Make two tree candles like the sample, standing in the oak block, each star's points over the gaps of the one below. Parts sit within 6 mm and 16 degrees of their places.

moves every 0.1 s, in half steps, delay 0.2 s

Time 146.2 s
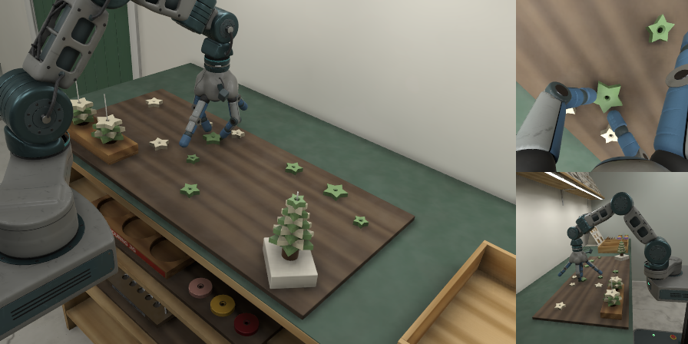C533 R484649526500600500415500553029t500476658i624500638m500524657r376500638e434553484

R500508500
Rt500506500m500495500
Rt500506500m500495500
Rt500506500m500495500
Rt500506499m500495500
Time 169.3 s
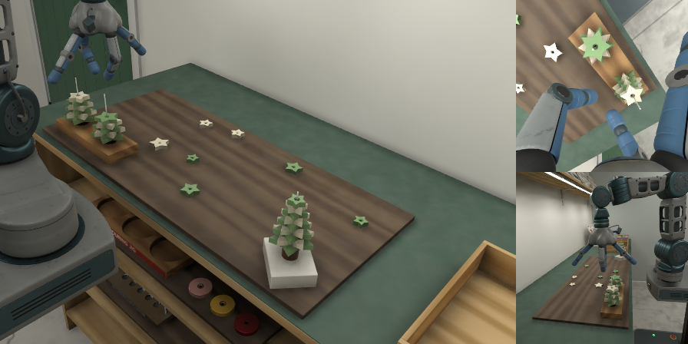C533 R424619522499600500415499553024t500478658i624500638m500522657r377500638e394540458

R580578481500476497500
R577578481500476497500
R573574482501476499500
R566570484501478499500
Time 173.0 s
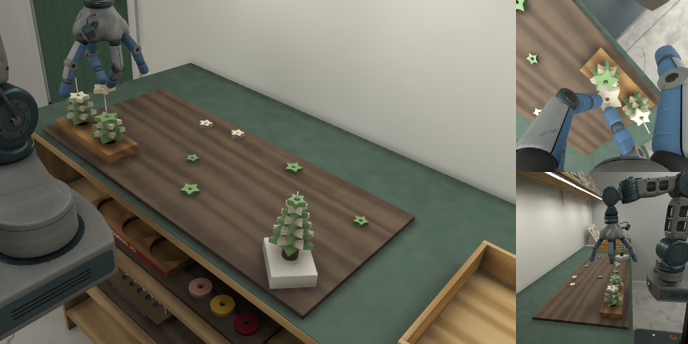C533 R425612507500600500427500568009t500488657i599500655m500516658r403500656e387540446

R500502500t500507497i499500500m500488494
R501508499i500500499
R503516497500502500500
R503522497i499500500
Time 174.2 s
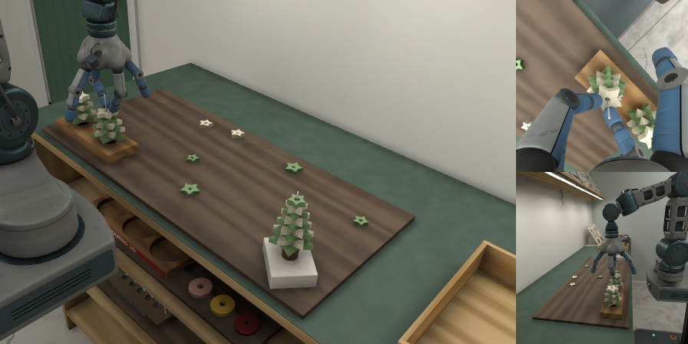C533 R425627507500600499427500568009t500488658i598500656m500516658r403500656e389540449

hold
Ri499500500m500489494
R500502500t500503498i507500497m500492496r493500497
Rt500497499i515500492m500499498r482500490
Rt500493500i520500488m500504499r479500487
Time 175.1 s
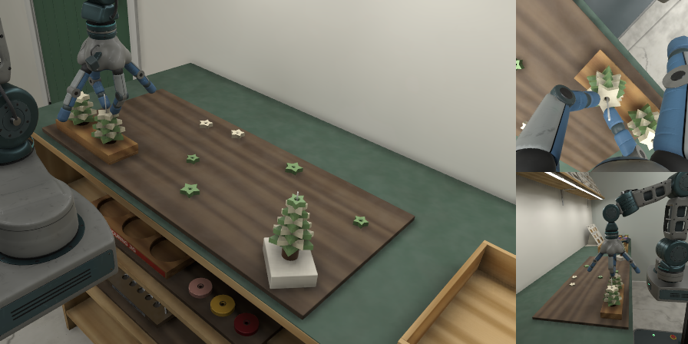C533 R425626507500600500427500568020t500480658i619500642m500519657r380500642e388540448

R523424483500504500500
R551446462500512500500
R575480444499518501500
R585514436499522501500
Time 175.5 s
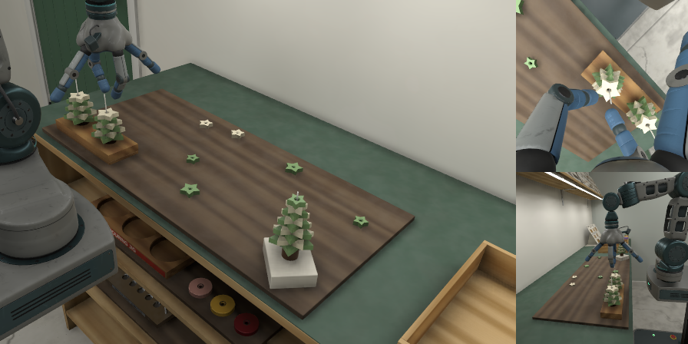C533 R430612503501600500430500571021t500480658i624500638m500520657r376500638e387540445

R583536438500522500500
R578554441499522499500
R574564443499522499500
R572568444499522499500
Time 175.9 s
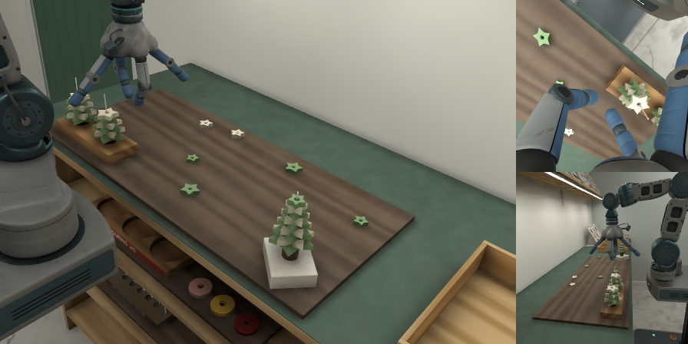C533 R446617491500600501440499580021t500480658i624500638m500520657r376500638e389541449

R572568444499522499500
R574568445499522499500
R572566447499522499500
R567564447499522499500
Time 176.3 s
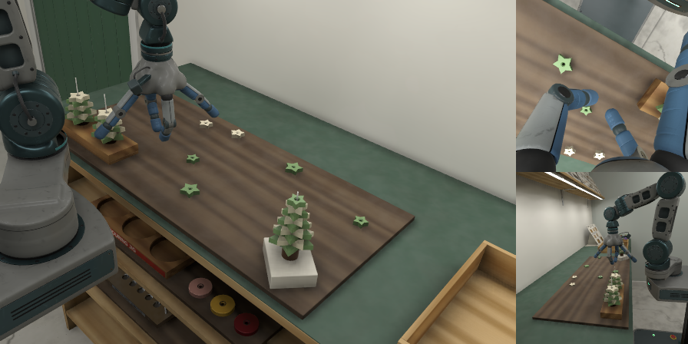C533 R463633478499600500456500590021t500480658i624500638m500520657r376500638e401540456

R560562452500520497500
R542554465500512497500
R525544482
R508526494
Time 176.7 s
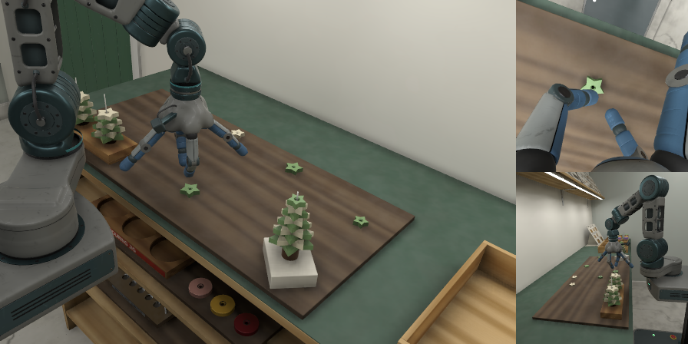C533 R476646468499600500468500595021t500480658i624500638m500520657r376500638e417540459

hold
hold
R500500500
Rt500505500m500495500
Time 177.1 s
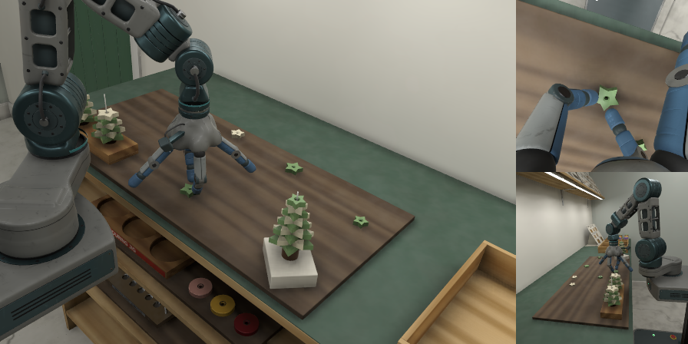C533 R477649468500600500468500595021t500480658i624500638m500520657r376500638e420540460

R500504500
R500506500t500505500m500495500
Rt500505500m500495500
Rt500505500m500495500
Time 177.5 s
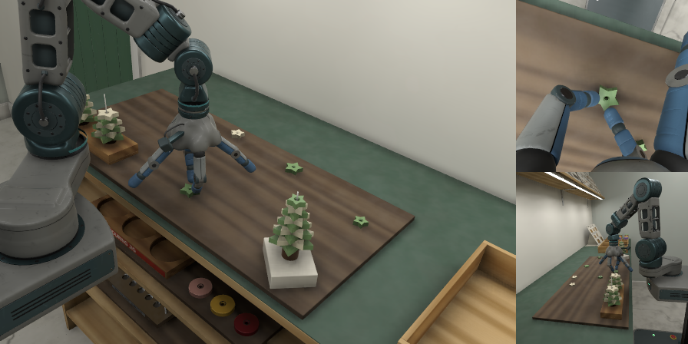C533 R477650468500600500468500595012t500484658i624500638m500515658r376500638e420540460

Rt500506500m500495500
R500502500t500506500
Rt500505497i499500501m500492496r501500501
Rt500509494i496500504m500485491r503500503
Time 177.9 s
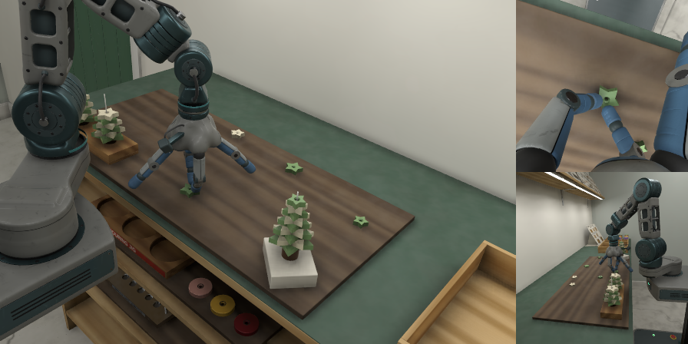C533 R477650468500600500468500595005t500488659i624500638m500513659r376500638e420540460

Rt500513491i493500506m500479487r506500505
R500500500i493500506m500479487r507500505
R496486504i493500505r507500505
R488468511500502500500i493500505r507500505
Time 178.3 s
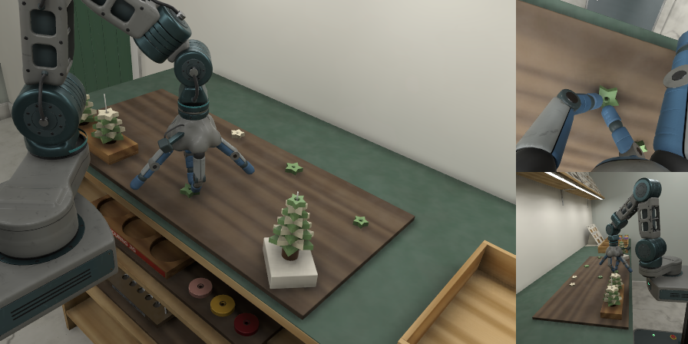C533 R477650468500600500468500595005t500488658i618500643m500513658r382500643e420540460

R467448524500504500500i493500505r507500505
R447436538i493500505r507500504
R436430547500504500500i493500505r507500504
R432428551501506501500i493500504r506500504
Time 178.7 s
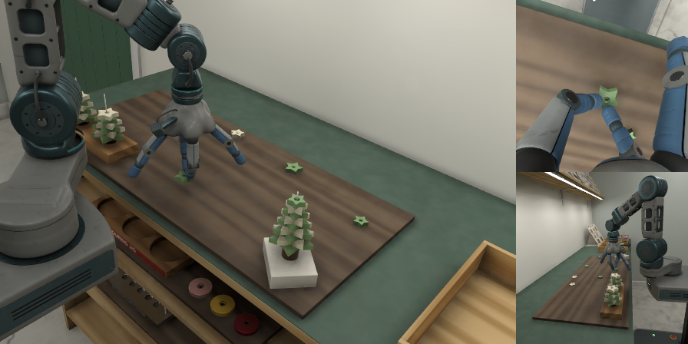C533 R468638474501600500470500595005t500488658i609500650m500513658r391500649e408540458

R432428551500504503500
R430428550500504503500r504500502e444500476
R432428551500506503500i496500502r505500503
R429428552
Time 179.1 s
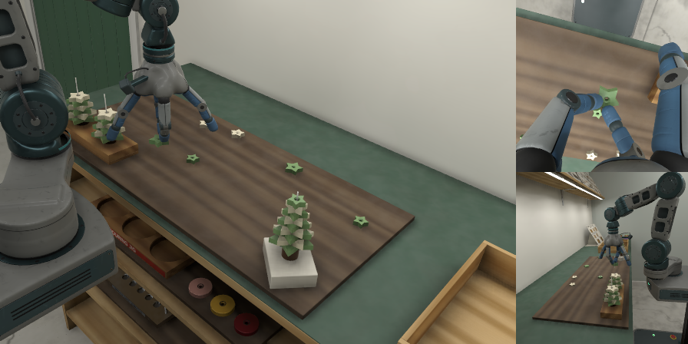C533 R454622485501600500474500597005t500488658i603500653m500513658r397500652e393540452

R429434554500504500500i496500502r504500502
R425446556501504501500i497500501r504500502
R419472559501504501500
R422500559500504503500i498500501
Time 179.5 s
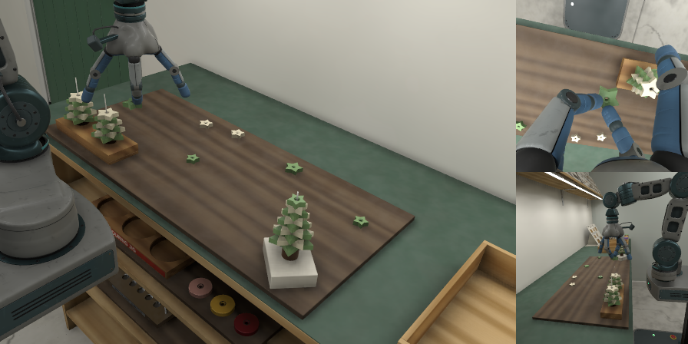C533 R438609496501600500478500597005t500488658i599500655m500513658r401500655e386540446

R437514548500504503500
R456516533
R478510518501502501500
hold
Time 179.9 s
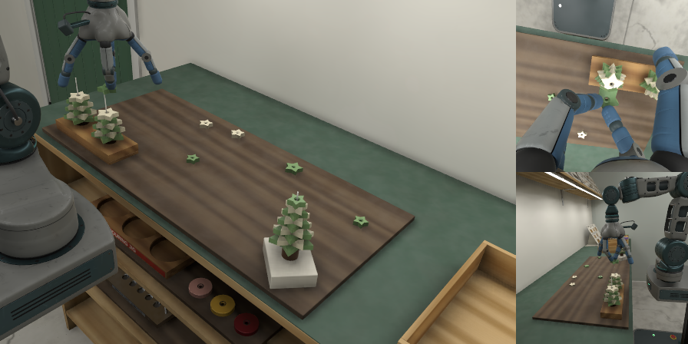C533 R425612505500600499480501598005t500488658i598500656m500513658r402500655e386540445

hold
hold
hold
hold
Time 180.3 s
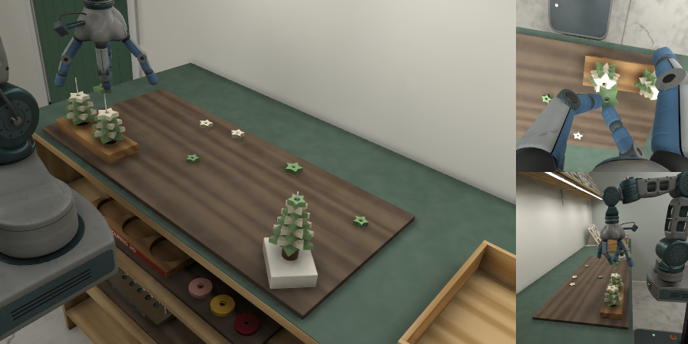C533 R425612506500600500480500598005t500488658i597500656m500513658r402500655e386540445

R501508499
R501514499500502500500
R500520500
R500524500
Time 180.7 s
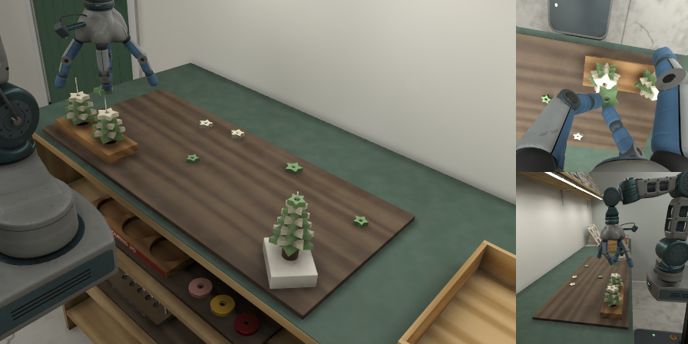C533 R425614506500600500481500598005t500488658i597500656m500513658r402500655e386540446

R499534499
R500542500
R500538500
R500530500
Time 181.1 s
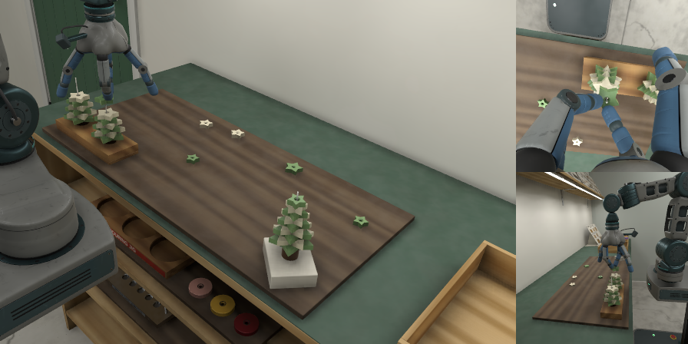C533 R425620506500600500481500598005t500488658i597500656m500513658r402500655e387540447

R501516499
hold
R500500500
hold
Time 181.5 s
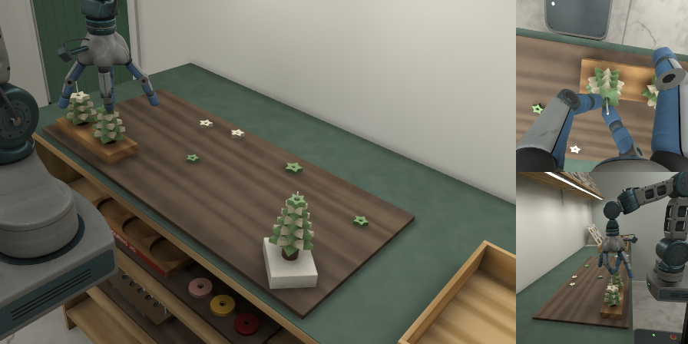C533 R425625506500600500481500598005t500488658i597500656m500513658r402500655e388540447

Rt500513492m500479487
Rt500508495i507500496m500485491r493500497
R501502499t500499498i515500491m500497496r482500490
Rt500492500i519500488m500506499r480500487
R503500500t500492500i519500487m500508500r484500489
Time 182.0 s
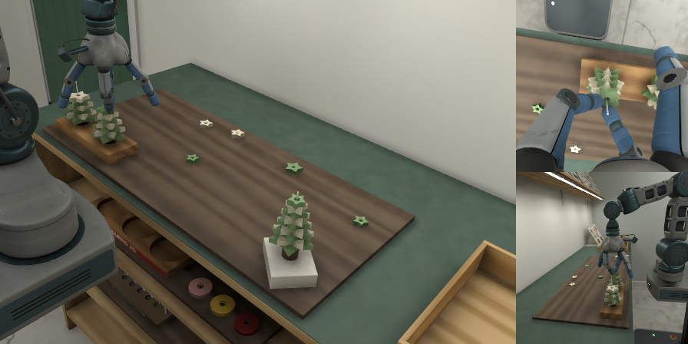C533 R425625506500600500481500598006t500487657i607500651m500512657r391500650e387540447

R514492499t500493501i514500489r488500490
R530486497500498500500t500498501
R562488494500496500500m500501500
R589496491500494500500
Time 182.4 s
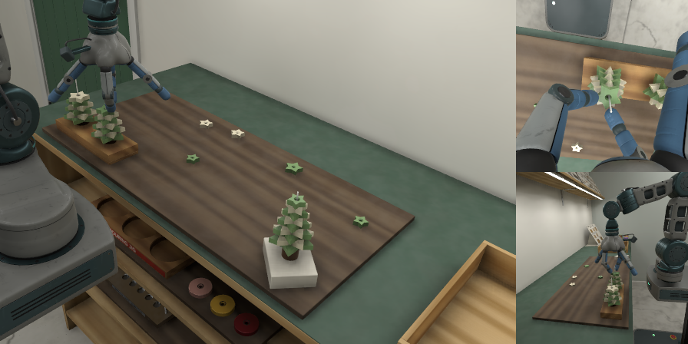C533 R430623505500600500480500598021t500480658i623500639m500520657r377500639e388540448

R606504491500492500500
R610506489500492500500
R610508489500494500500
R610514489499494499500
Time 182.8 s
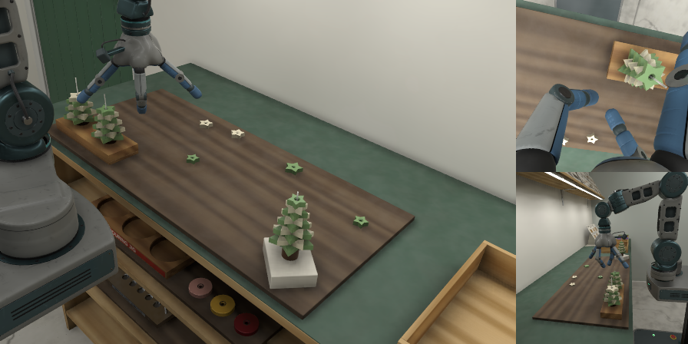C533 R452624503499600500475500597021t500480658i624500638m500520657r376500638e399540456

R607520489500492497500
R607526489501490499500
R607528489501492499500e580514534
R606532491501492499500
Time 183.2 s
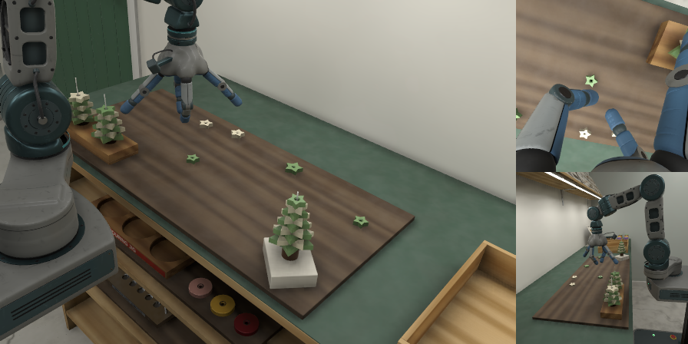C533 R476628501499600500468500595021t500480658i624500638m500520657r376500638e415540464

R603532491500492497500
R606532491500492497500
R607532489501494499500
R604532489501494499500
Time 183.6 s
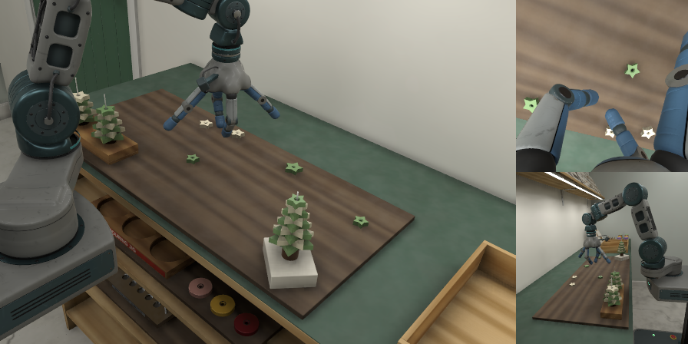C533 R496634499499600500463500593021t500480658i624500638m500520657r376500638e435545470

R604532489501492499500
R606532491500492497500
R603530491500492497500
R594530491501492499500
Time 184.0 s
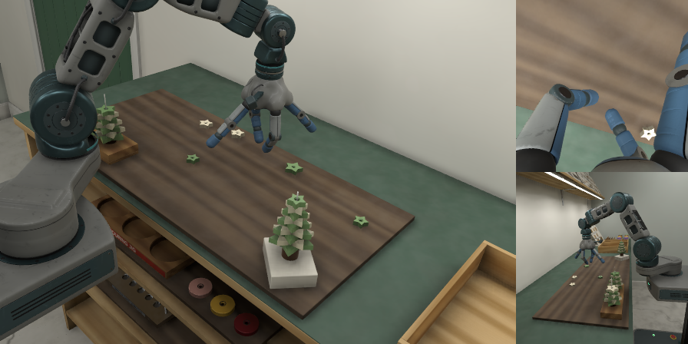C533 R518641496499600500458500591021t500480658i624500638m500520657r376500638e455552472

R565534494
R535534497
R511520502
hold
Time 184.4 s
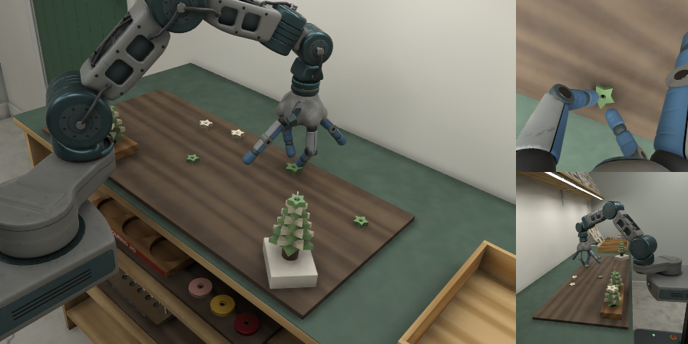C533 R533649495499600500455500589021t500480658i624500638m500520657r376500638e469559472

R500500500
hold
Rt500506499m500495500
R500502500
